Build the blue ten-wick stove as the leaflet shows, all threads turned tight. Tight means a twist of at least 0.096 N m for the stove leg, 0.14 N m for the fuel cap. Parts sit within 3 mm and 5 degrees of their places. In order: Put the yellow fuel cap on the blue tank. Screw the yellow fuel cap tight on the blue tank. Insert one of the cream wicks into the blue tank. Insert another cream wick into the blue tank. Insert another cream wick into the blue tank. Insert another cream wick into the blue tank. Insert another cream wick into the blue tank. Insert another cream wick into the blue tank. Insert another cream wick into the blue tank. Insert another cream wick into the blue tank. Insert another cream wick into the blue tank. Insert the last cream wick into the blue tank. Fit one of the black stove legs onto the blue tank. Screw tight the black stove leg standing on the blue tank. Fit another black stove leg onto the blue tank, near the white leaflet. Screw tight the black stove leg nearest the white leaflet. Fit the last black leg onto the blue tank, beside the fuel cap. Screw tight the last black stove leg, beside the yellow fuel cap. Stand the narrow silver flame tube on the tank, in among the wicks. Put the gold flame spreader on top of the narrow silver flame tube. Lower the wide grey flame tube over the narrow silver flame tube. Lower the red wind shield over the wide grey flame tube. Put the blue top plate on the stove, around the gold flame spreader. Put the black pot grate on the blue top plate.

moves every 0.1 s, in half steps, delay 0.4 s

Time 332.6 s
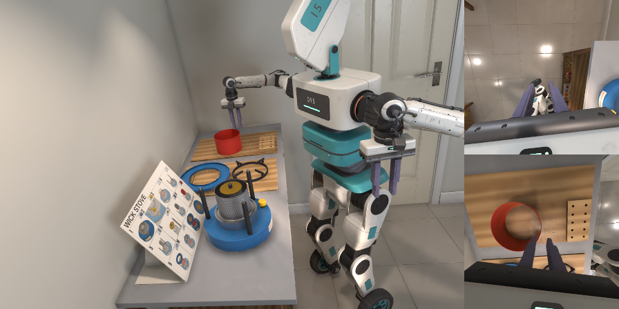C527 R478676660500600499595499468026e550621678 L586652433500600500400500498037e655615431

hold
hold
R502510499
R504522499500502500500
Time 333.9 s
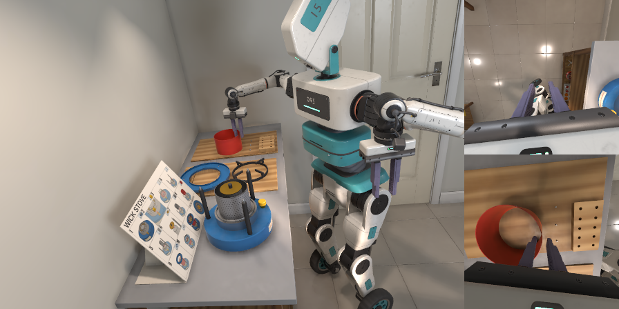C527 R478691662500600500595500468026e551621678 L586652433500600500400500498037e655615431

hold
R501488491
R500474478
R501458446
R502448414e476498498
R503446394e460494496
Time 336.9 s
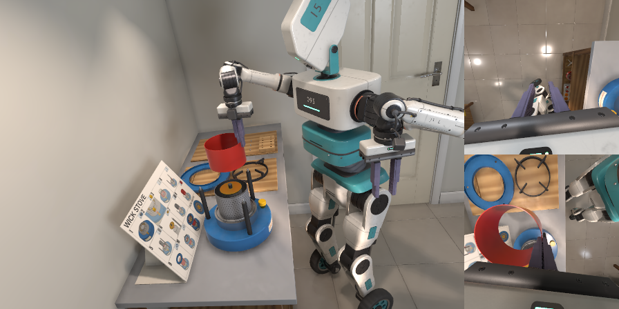C527 R486639522501600501595499467002e486581596 L586652433500600500400500498037e655615431

R502504414
R498518449
R496524482
R493516498
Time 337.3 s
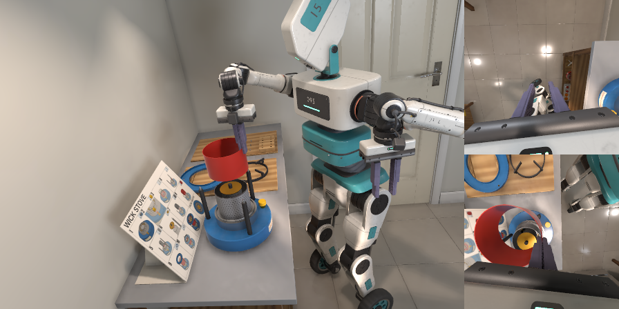C527 R488634496501600501595499467002e494580569 L586652433500600500400500498037e655615431

hold
hold
hold
hold
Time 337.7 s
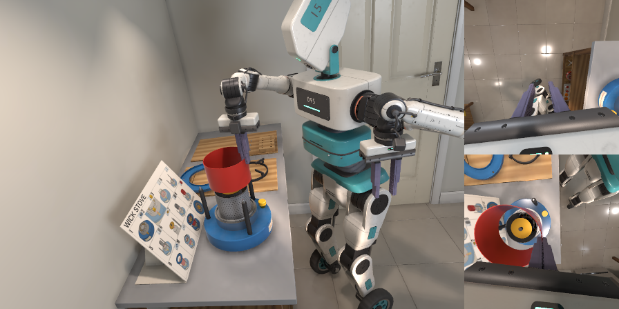C527 R489637483501600501595499468002e501583556 L586652433500600500400500498037e655615431

hold
hold
R501514502
R501532502
R500554500501500502500
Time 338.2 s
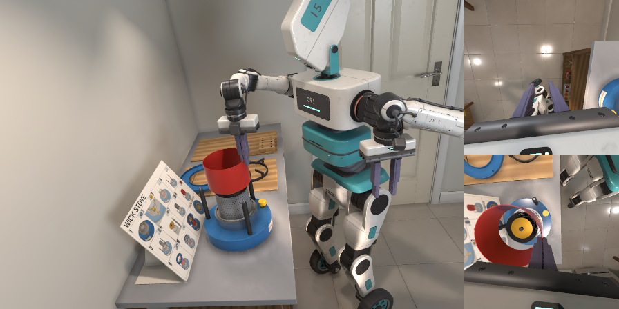C527 R489638483501600500595499467002e501583556 L586652433500600500400500498037e655615431

R499570498
R500580500
R500580500
R498574501
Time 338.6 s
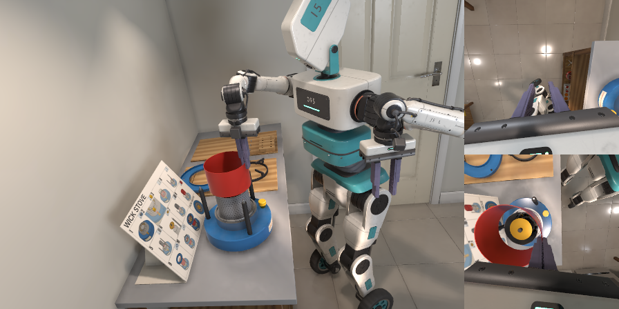C527 R489644483500600500595500468002e498586557 L586652433500600500400500498037e655615431

R500566500
R500548500
R501530502
R498514501
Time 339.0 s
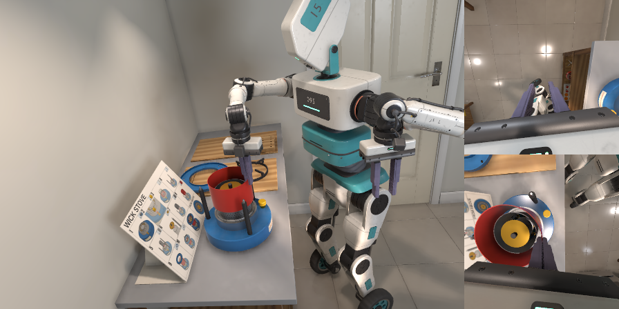C527 R489660483500600500595500468002e495592558 L586652433500600500400500498037e655615431

R498506501
R500500500
hold
hold
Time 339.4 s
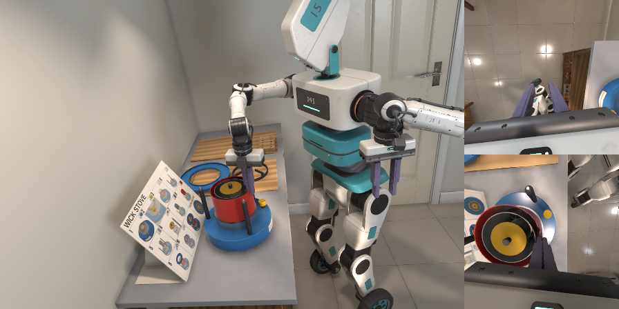C527 R489670483500600500595500468002e494598558 L586652433500600500400500498037e655615431

hold
hold
R498500501
hold
hold
R498500501500500500510
R498500501500500500507
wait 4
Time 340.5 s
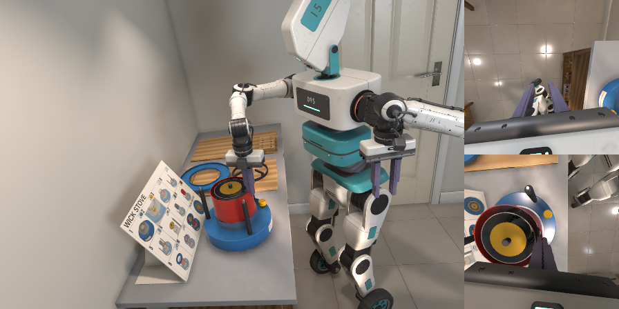C527 R489670483500600500595500468002e494598558 L586652433500600500400500498037e655615431

R500490500
R498472501
R499446503500496500500
R498420507500492500500
R492420529500486500540
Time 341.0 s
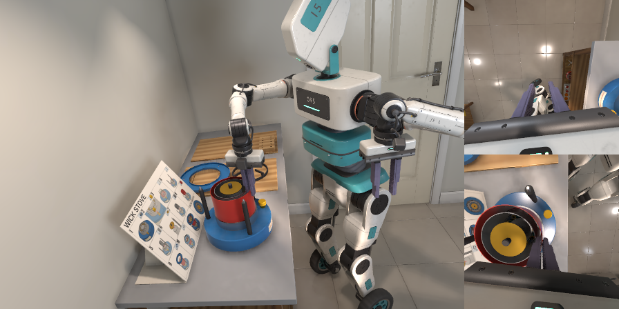C527 R489670483500600500595500468007e494598558 L586652433500600500400500498037e655615431

R483444562500480500540e478462560
R474478591500478500540e462476591
R467504611502478499540e457494612
R464522620502478499540e459508620
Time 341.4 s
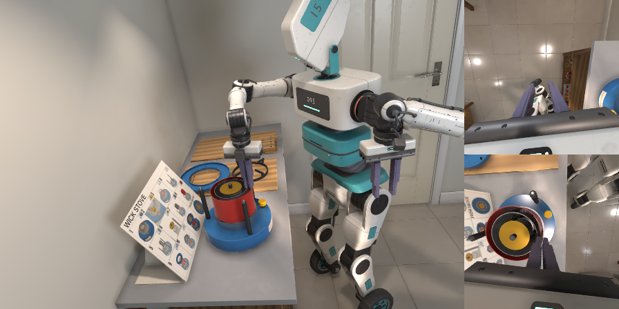C527 R488657485500600500596500472007e494591561 L586652433500600500400500498037e655615431

R463532623502476499540e468516621
R463538623501476497500e478522619
R465540622502478499500
R466542620502478499500
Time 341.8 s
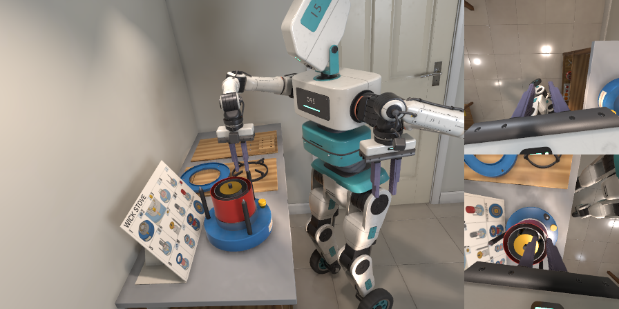C527 R483652502499600500599501485037e487588577 L586652433500600500400500498037e655615431

R466542620502478499500
R464542620502478499500
R463544618502478499500
R465544618502476499500e531528593
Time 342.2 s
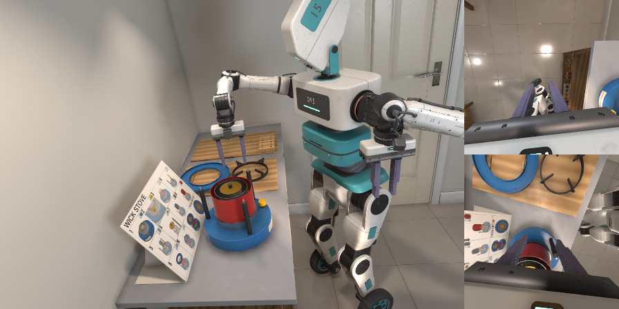C527 R474660529500600499600500503077e482592604 L586652433500600500400500498037e655615431

R465546618502476499500e536526585
R465548618502478499500e540526579
R464550616502478499500e545526575
R464550614501478502500e546524566
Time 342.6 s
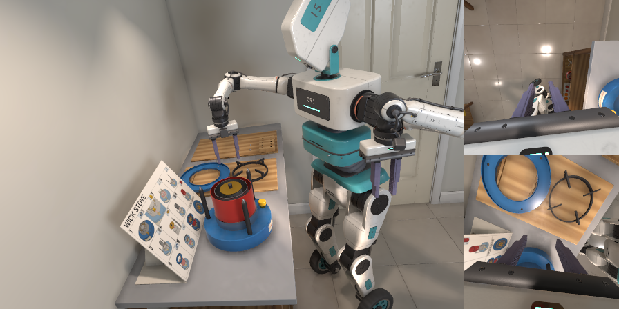C527 R466669555500600499598500520077e485599628 L586652433500600500400500498037e655615431

R466554613501476502500e545526558
R470560603502480499500e534522541
R476570584502484499500e525518527
R484566553501490502500
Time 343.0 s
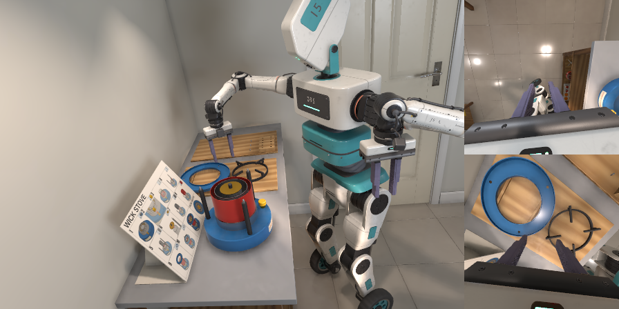C527 R458680580501600499593500537077e494605646 L586652433500600500400500498037e655615431

R494550524501496502500
R498528505
R499512498
hold
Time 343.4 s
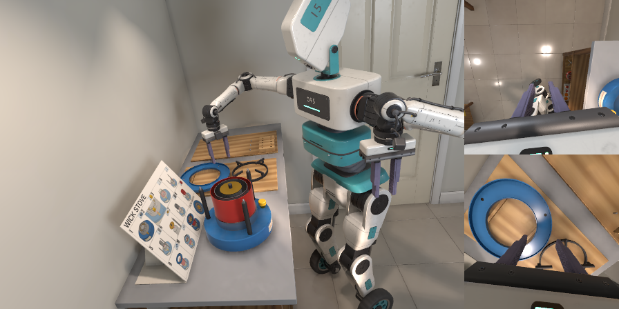C527 R452693602501600500587500550077e502610656 L586652433500600500400500498037e655615431

hold
hold
hold
R501508502
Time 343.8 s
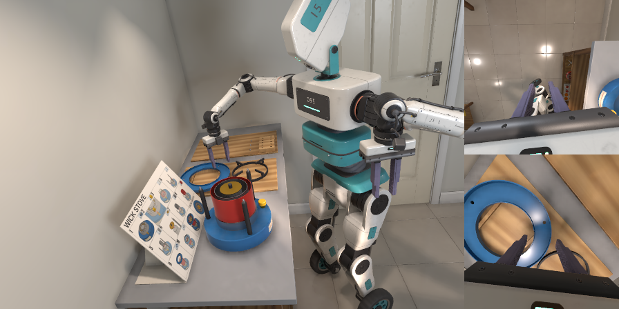C527 R451701605500600500586500552077e502612656 L586652433500600500400500498037e655615431

R501516504
R501526502
R500532500
R500530500
R500522500500500500462
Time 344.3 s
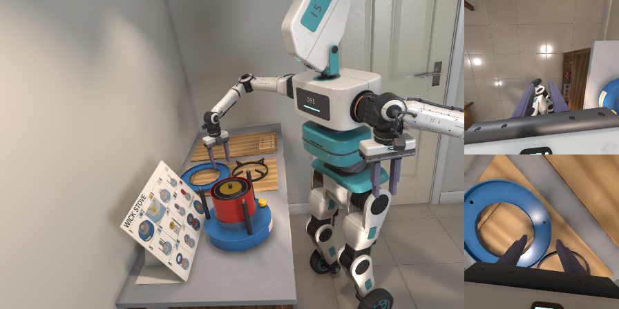C527 R451702606500600500586500552077e502612656 L586652433500600500400500498037e655615431

R500512500
R500506500
hold
R506502500
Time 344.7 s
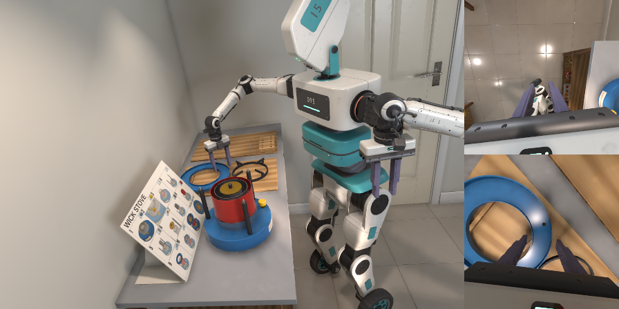C527 R451708606500600500586500552077e501614655 L586652433500600500400500498037e655615431

hold
hold
hold
hold
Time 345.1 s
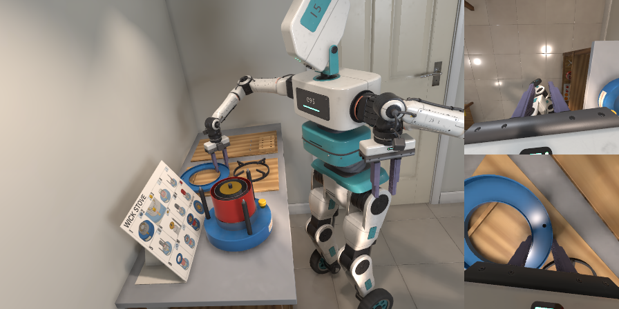C527 R450709606500600500586500551051e501614655 L586652433500600500400500498037e655615431

R506484500
R506462498
R505428485
R508402471
R518396451
R525402431e489472487
R532412415e478470474
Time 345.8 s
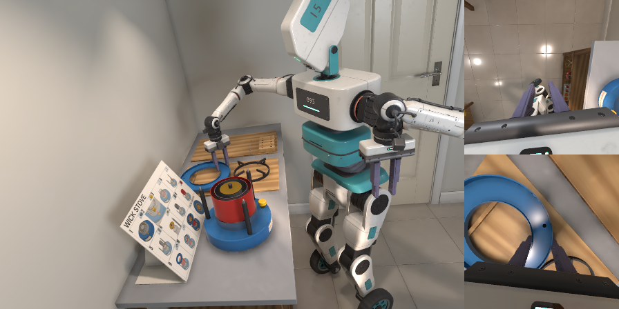C527 R451706606501600501586499552050e501613655 L586652433500600500400500498037e655615431

R536422408e471468464
R540434402
R541440397
R540444395
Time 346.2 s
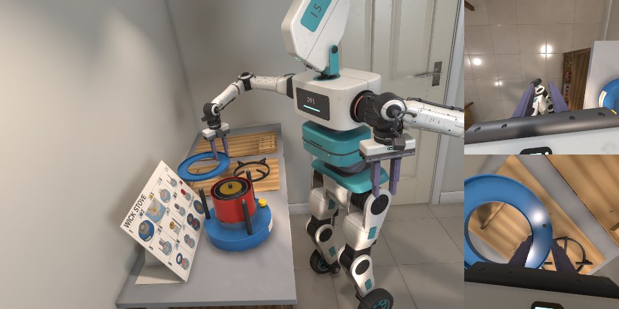C527 R455685596501600501586499551050e500609654 L586652433500600500400500498037e655615431

R541448393
R543454392e467464418
R543458392e472464414
R544462390e477470410
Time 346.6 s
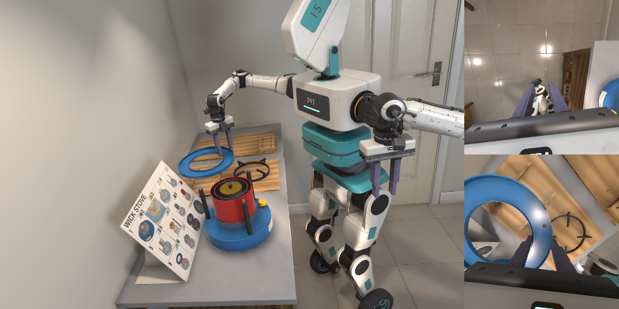C527 R464670575501600501586499551050e492602643 L586652433500600500400500498037e654615431

R544466390e483472404
R543468388e492470398
R543470388
R545474387
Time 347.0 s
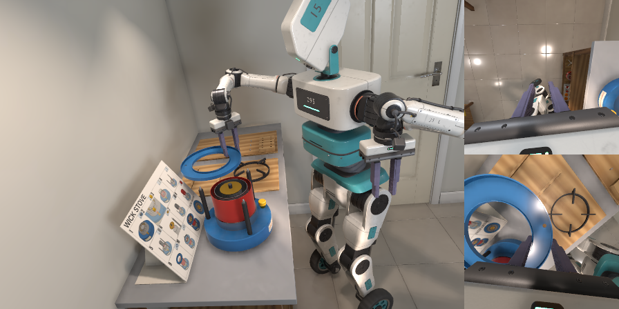C527 R475659549501600501586498551050e484593619 L586652433500600500400500498037e655615431

R544480390
R539492404
R531500424
R515510456
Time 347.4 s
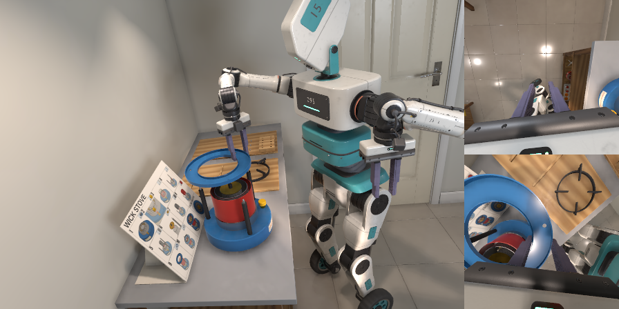C527 R483654527501600502586498551050e483589601 L586652433500600500400500498037e655615431

R504518483
R499514496
hold
R498498501497500503500
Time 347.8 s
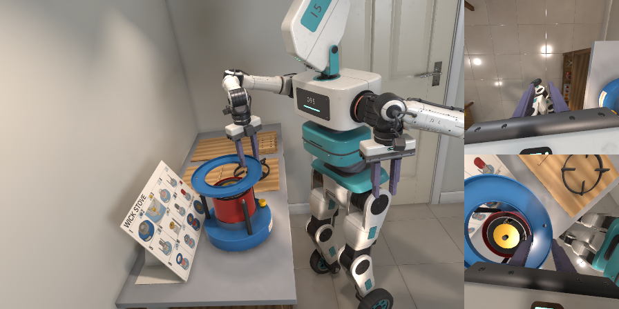C527 R493652507501600502586498552050e486587581 L586652433500600500400500498037e655615431

hold
hold
hold
hold
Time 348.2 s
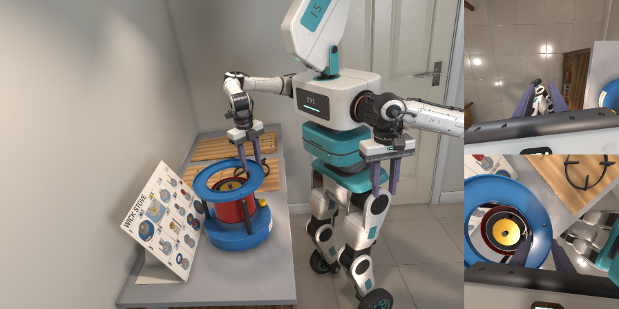C527 R493655504501600501586499552050e486589579 L586652433500600500400500498037e655615431

R502510499499498503500
R502522499
R500526500499498503500
R497524499
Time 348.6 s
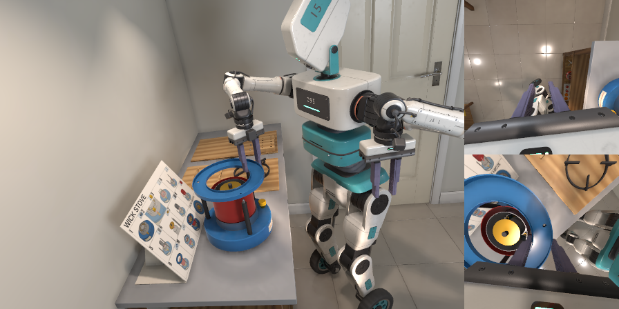C527 R493655504501600500586499552050e486589579 L586652433500600500400500498037e655615431

R500524500
R500520500
R500512500
R500504500
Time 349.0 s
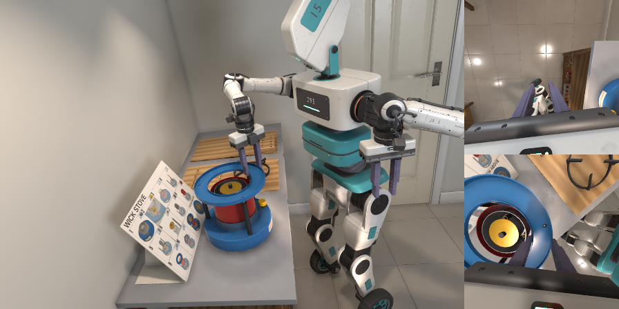C527 R493660504500600500585500553050e486591579 L586652433500600500400500498037e655615431

hold
R500500500
hold
hold
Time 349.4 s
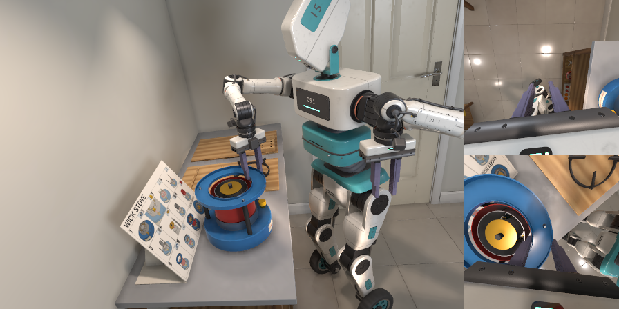C527 R493664504499600499585501553050e485593579 L586652433500600500400500498037e655615431

R500502500501500497512
hold
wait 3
R500500500502500499500
R500490500
